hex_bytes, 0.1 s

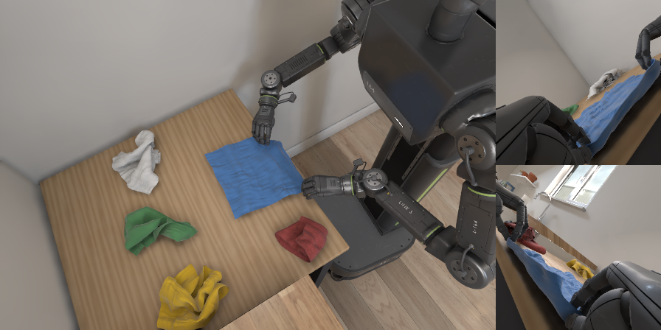R -19 962 623, -6 80 -59, -26 -59 -77, 0, tips 13 36 102, 18 49 105, 3 49 105, -11 46 102, -23 48 92. L 99 962 445, -58 80 13, 81 58 2, 0, tips 14 -38 102, 18 -49 106, 3 -45 104, -11 -42 102, -23 -44 92. Base. Camera 1802, -8 87 48, 100 9 0

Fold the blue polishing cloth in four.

800800800800800800DB88037EA80580080080080080080080080D7FF80380F800800800800800800800FFF800800800800800800800800800800800800800800800800800800
